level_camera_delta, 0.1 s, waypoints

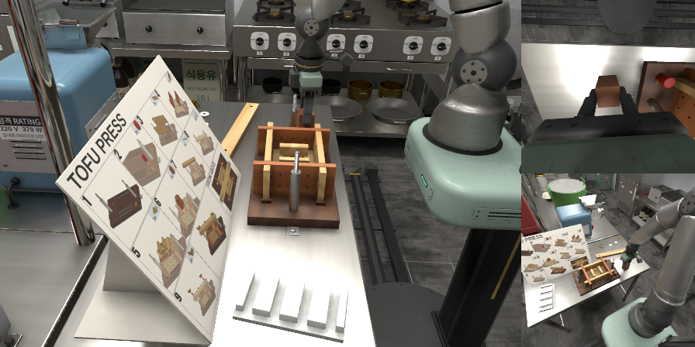R 118 468 981, 0 100 0, 6 0 -100, 39. Camera 522, 1 55 84, 100 -1 0

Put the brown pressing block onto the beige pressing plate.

R500500500500500500490
